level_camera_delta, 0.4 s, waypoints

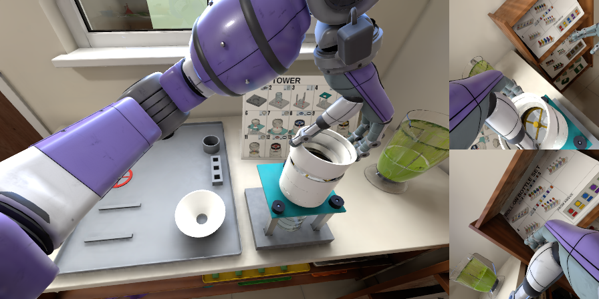R 355 407 -59, 21 0 98, 98 0 -21, 96, tips 15 -12 123, 21 106 124, 4 106 125, -13 107 122. L 177 205 222, -18 98 6, -98 -18 7, 95, tips 15 10 123, 21 -99 125, 4 -101 125, -13 -97 122. Base. Head 24 43. Camera 500, 0 69 73, 100 0 0

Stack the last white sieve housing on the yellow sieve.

R500500500t500500500i500500500m500500500r500500500 L504502500500500497485t499483504i499508501m500509501r501502500
